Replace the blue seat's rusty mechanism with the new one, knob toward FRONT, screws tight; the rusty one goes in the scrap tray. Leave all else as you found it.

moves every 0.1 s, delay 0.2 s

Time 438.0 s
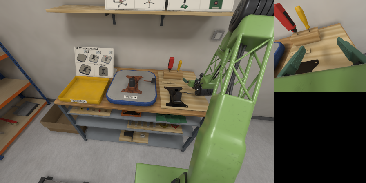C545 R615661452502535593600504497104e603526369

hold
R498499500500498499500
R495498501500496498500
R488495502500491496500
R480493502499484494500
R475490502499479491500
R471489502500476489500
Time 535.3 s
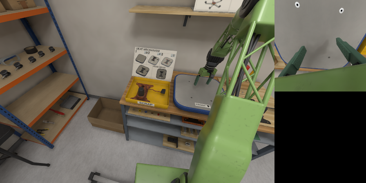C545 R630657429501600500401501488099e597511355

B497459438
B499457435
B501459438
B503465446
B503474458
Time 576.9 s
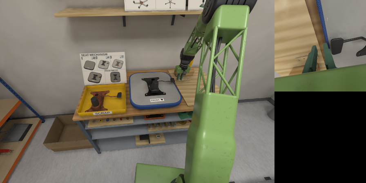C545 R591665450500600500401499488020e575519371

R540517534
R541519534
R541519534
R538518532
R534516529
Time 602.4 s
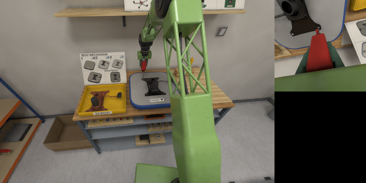C544 R510640471497598520401500486042e529512365

R500499500
R500495500
R499488500
R500483498500500500500
R501485491
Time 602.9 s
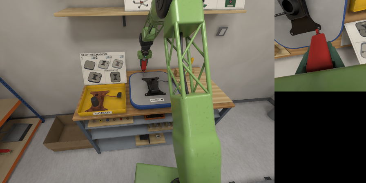C545 R511640471496598519401500483042e530512365

R502489483
R503492470500501500500
R504495459
R505496453500501500500
R505496452
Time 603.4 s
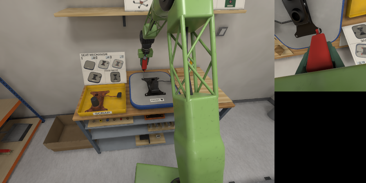C545 R512633461496598519401500484042e531506357

R505496451499502500500
R505496451
R506496451
R506496453500501500500
R505498458
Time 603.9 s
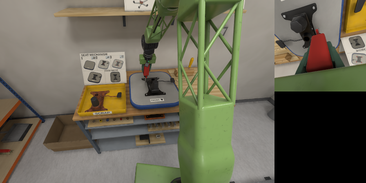C545 R514632434497598519401499486042e533494339

R503499466499501500500
R502503479
R501507491
R500505498
R500501499
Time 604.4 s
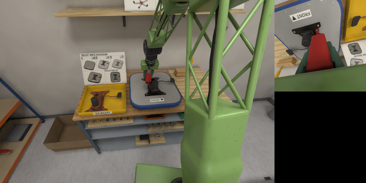C545 R517632417497598519401499488042e535487326

hold
hold
hold
R500503500
R500508500
R500509500
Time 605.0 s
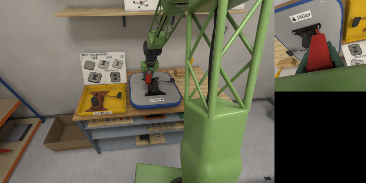C545 R517633416497598519401499488042e535487327

R500508499
R500507499
R500507500
R500506500
R500505500
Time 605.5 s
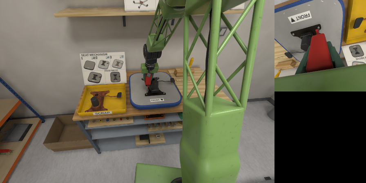C545 R517637416497598519401499488042e534489330

R500507500500500499500
R500509500
R500509500
hold
hold
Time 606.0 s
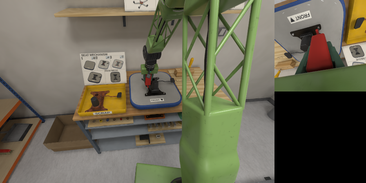C544 R517639417497598520401500487042e534489331

R501510500
hold
hold
R500510501
hold
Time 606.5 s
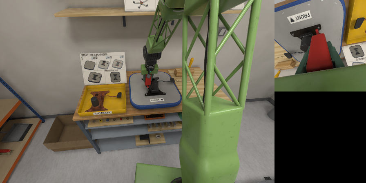C544 R517639416497598520401500487042e534489331

hold
hold
hold
hold
hold
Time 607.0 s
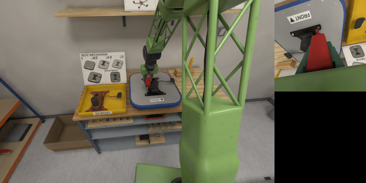C544 R516639417497598520401500487042e533489331

hold
R500509500
hold
hold
R501509501
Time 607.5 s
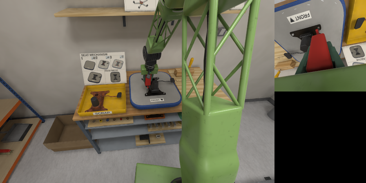C544 R516640416497598520401500487042e533489331

hold
hold
hold
R500509500
hold
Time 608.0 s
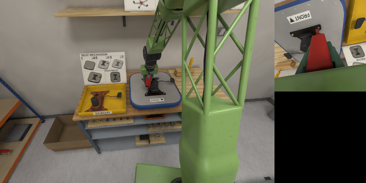C544 R517640417497598520401500487042e533489332

hold
hold
hold
hold
R501509501
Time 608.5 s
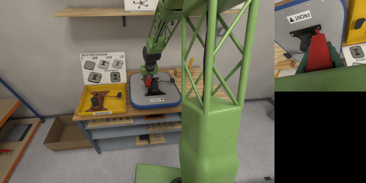C544 R516640416497598520401500486042e533489332

hold
hold
hold
R501506500500500500500
R500503500500498500500
R500499500499498500500
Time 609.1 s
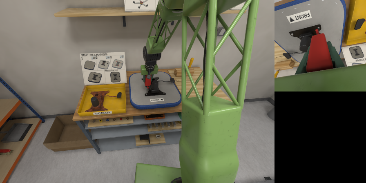C544 R516640417497598520401500485042e533489332

R500494501
R500488500
R502483499
R509484498
R520486495
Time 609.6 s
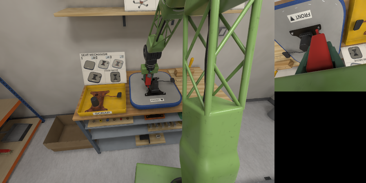C545 R516638416496598519401500483042e534489330

R535489492500501500500
R546493492501502500500
R552496500501502500500
R551497508500502500500
R546498514499502499500
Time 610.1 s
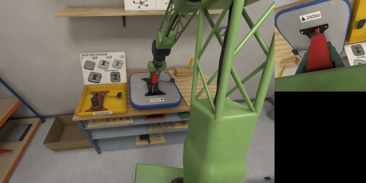C545 R531632414496598520401499484042e542485323

R539499516500502499500
R525504513
R512507506
R503505502
R501501500
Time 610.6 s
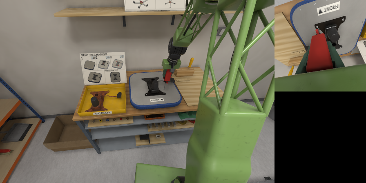C545 R553632420497598520401499488042e552486327

hold
hold
hold
R500504500
R500508500
R500510500
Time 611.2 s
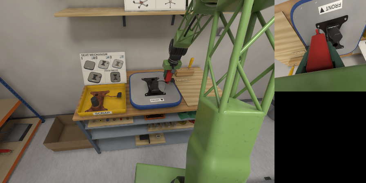C545 R554633420497598520401500488042e553487328

R500508500
R500507500
R500506500
R500506499
R500506500
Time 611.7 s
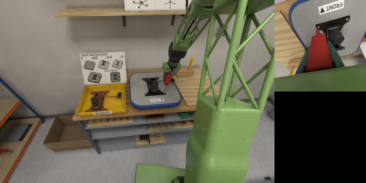C545 R554638421497598520401500488042e553489332

R500507500
R500509501
hold
R500510501
hold
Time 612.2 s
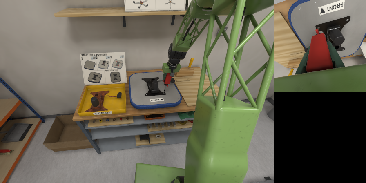C544 R554639421497598520401500488042e553489333

hold
hold
hold
hold
hold
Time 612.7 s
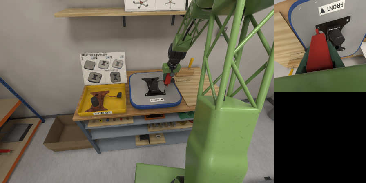C544 R554639421497598520401500488042e553489333

R500509501
hold
R500509501
hold
R500509500
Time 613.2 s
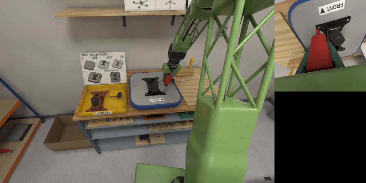C544 R554639421497598520401500488042e553489333

hold
R500509501
R500509501
hold
hold
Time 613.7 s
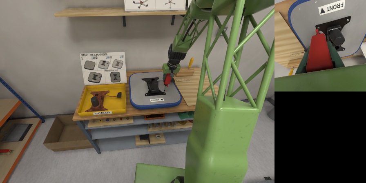C544 R554640421497598520401500488042e553489334

R500509501
hold
hold
hold
hold
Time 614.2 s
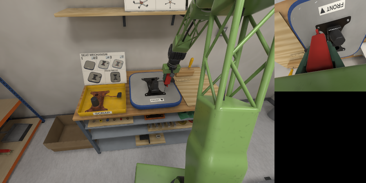C544 R554640421497598520401500488042e553490334

R500508500
hold
hold
hold
R500509501
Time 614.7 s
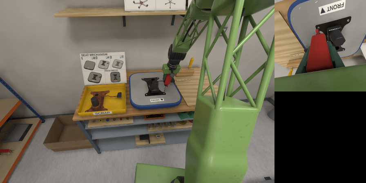C544 R554640421497598520401500486042e553490334

hold
hold
hold
R500506501500500500500
R500503500500497500500
R500499500
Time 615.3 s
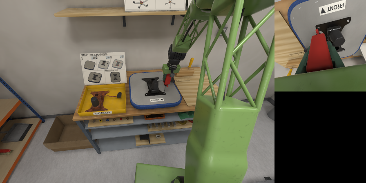C544 R554640421497598520401500485042e553490334

R500494500
R500488501
R501484501
R505484508
R511486516
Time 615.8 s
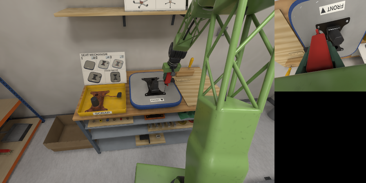C545 R554637421497598520401500483042e553489332

R519488528
R525490536500501500500
R529490541
R529491542500501500500
R529493542
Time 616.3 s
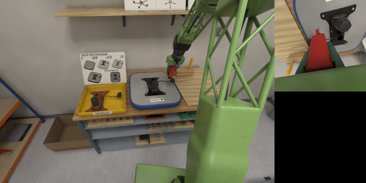C545 R563630434496598519401500484042e557490335

R529496542
R530498542
R530499543501501500500
R529501543
R529501543
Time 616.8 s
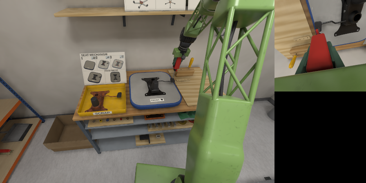C545 R579628457496598519401499484042e565500349

R529502543
R530503542501501500500
R529504542
R529503542500501499500
R530503542500501499500
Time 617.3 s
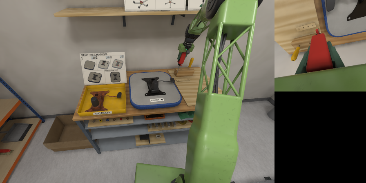C545 R595629481496598519401499486042e574514366

R529503542501501500500
R526503538501501500500
R521503532
R514505520
R507506510
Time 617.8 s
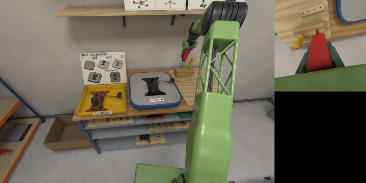C545 R610631503497598519401499487042e583533382

R502503503
hold
hold
R500499500
hold
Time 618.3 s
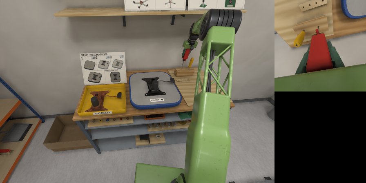C545 R613633507497598520401500488042e586540387

hold
hold
R500504500
R500510500
R500517500
R500521499
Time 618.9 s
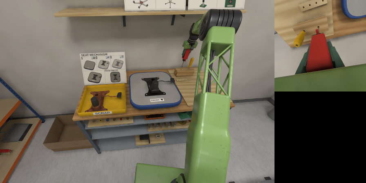C545 R613634507497598520401500488042e586540387

R500528500
R500532500
R500526500
R500516499
R500506499
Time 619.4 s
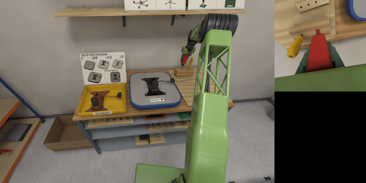C545 R613648507497598520401500488042e587544390

hold
hold
R500499500500500500524
hold
hold
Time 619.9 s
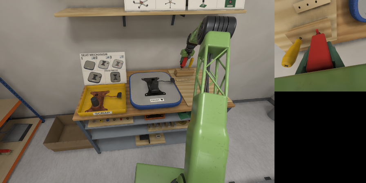C545 R613652507497598520401500488042e587546391

hold
hold
hold
R500500499
R501500494
R502499486
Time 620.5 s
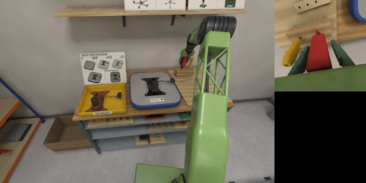C545 R613652507497598520401500488066e587546391

R503498474
R504499467500501500500
R505500474503504496500
R505502486506507492500
R504505493509508491500
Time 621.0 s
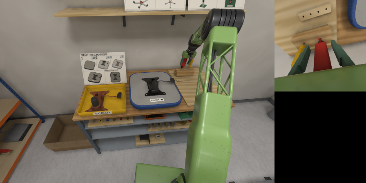C545 R614652497497598520401500488066e588538385

R504508496512508492460
R502511499513507493460
R501513501514505495460
R500513502515504497460
R500511501515503500466
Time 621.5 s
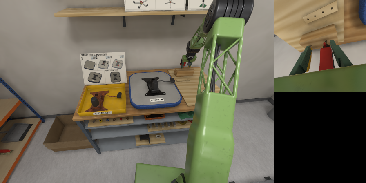C545 R617655493515592537401515503055e583529379

R498512501515502503500
R499512501515502505500
R498511501515501507500
R496510502513499508500
R495508507510498507500
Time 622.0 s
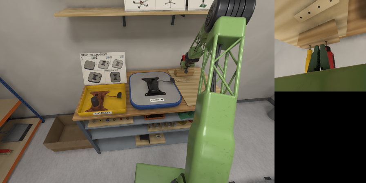C545 R616662494516578560401511513005e584529379

R497505513506498503500
R498502514503499501500
R499500511
R499499509
R499499507
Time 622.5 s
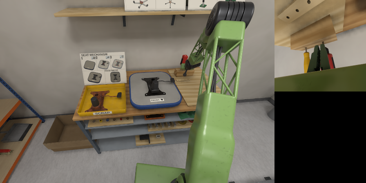C545 R614665498508569571401500512005e588533381

hold
hold
hold
R501501495
R502500488
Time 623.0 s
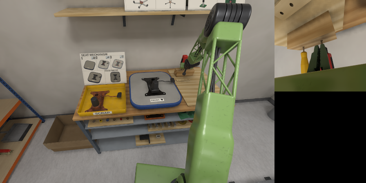C545 R614665501508569572401500512005e587534382

R503496479
R503491473500500500540
R503482470500500500540
R502476470499500500540
R503470469499500500540
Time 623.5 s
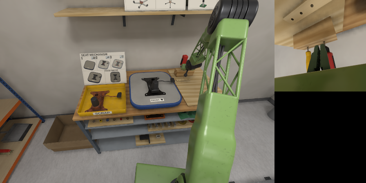C545 R615664494509569572401500512005e588530378

R503467468500500500540
R503466467500500500540
R503467468500500500540
R503472472499500500531
R502477476
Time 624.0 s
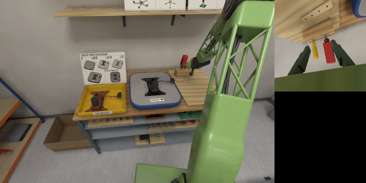C545 R617649477509569572401500512066e588513361

R501484484
R501491490500500500500
R501497496
hold
hold
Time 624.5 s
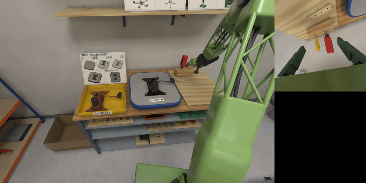C545 R618636464509569571401500512104e586504349

hold
hold
hold
hold
hold
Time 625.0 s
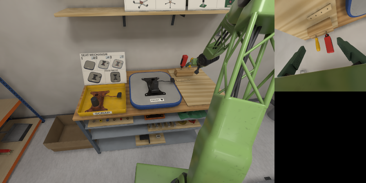C545 R618636464509569571401500512104e586503349

hold
hold
hold
hold
hold
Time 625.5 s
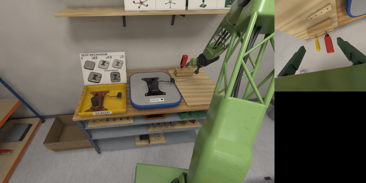C545 R618636464509569571401500512104e586503349

done
